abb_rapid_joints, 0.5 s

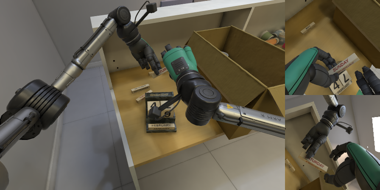R joints 83 32 -84 118 -14 -65 58, 585 44 243, 85 1 -52, 43 56 71, 45, tips 15 17 124, 23 77 125, 6 77 125, -10 40 66, -21 39 60. L joints 78 26 -40 68 74 -95 47, 614 104 189, -48 -55 -68, -84 5 55, 13, tips 16 -32 124, 23 -60 125, 7 -59 125, -10 -43 56, -22 -42 51. Torso joints 182. Base. Head 16 31. Camera 176 24 481, 70 23 -68, 27 -96 -6
T_ROB_R: MoveAbsJ [83.2,32.2,-83.6,118.2,-14.1,-64.6,57.5], vmax, fine, tool0;
T_ROB_R: g_MoveTo 45.2;
T_ROB_R: Set_thumb [15.1,16.6,124.1];
T_ROB_R: Set_index [23.3,76.6,125.0];
T_ROB_R: Set_middle [6.4,77.0,125.0];
T_ROB_R: Set_ring [-9.8,40.1,66.2];
T_ROB_R: Set_little [-21.4,39.1,59.9];
T_ROB_L: MoveAbsJ [77.9,25.7,-39.5,67.8,74.5,-95.0,46.9], vmax, fine, tool0;
T_ROB_L: g_MoveTo 12.7;
T_ROB_L: Set_thumb [15.5,-32.0,124.1];
T_ROB_L: Set_index [23.5,-60.2,124.8];
T_ROB_L: Set_middle [6.6,-59.2,124.9];
T_ROB_L: Set_ring [-10.4,-43.0,55.8];
T_ROB_L: Set_little [-22.0,-41.7,51.3];
Set_torso [181.7];
Set_base [0.0,0.0,0.0];
Set_head [15.7,31.5];

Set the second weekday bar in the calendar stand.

T_ROB_R: MoveAbsJ [82.0,30.0,-84.1,113.7,-16.1,-62.5,58.6], vmax, fine, tool0;
T_ROB_R: g_MoveTo 35.5;
T_ROB_R: Set_thumb [15.1,21.6,124.1];
T_ROB_R: Set_index [23.3,72.6,125.0];
T_ROB_R: Set_middle [6.4,72.0,125.0];
T_ROB_R: Set_ring [-9.8,40.1,66.4];
T_ROB_R: Set_little [-21.2,39.5,59.7];
T_ROB_L: MoveAbsJ [77.9,25.6,-39.6,67.7,74.4,-95.0,46.7], vmax, fine, tool0;
T_ROB_L: g_MoveTo 0.0;
T_ROB_L: Set_thumb [16.2,-51.6,117.3];
T_ROB_L: Set_index [21.8,-51.3,121.4];
T_ROB_L: Set_middle [5.7,-47.5,119.2];
T_ROB_L: Set_ring [-10.7,-43.3,55.4];
T_ROB_L: Set_little [-21.3,-40.9,52.0];
Set_base [-0.1,0.0,0.0];
